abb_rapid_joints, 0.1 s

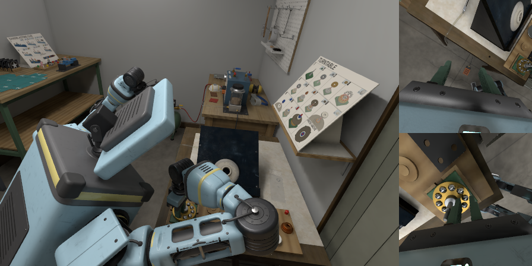R joints 147 38 -103 135 102 -78 162, 357 -129 69, -1 0 -100, -92 -38 1, 19. L joints 122 52 -38 115 93 -115 35, 484 272 280, 38 -19 -91, -42 -91 1, 65. Torso joints 262. Base. Camera 26 -569 756, 58 64 -51, 77 -63 8
T_ROB_R: MoveAbsJ [146.8,37.8,-103.1,135.3,102.3,-78.5,161.8], vmax, fine, tool0;
T_ROB_R: g_MoveTo 18.8;
T_ROB_L: MoveAbsJ [121.9,51.9,-38.4,114.8,93.2,-114.6,34.9], vmax, fine, tool0;
T_ROB_L: g_MoveTo 64.7;
Set_torso [261.9];
Set_base [0.0,0.0,0.0];

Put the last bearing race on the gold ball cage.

T_ROB_R: MoveAbsJ [150.6,38.5,-98.6,133.2,109.5,-82.2,159.4], vmax, fine, tool0;
T_ROB_R: g_MoveTo 23.8;
Set_base [-0.1,0.0,0.0];
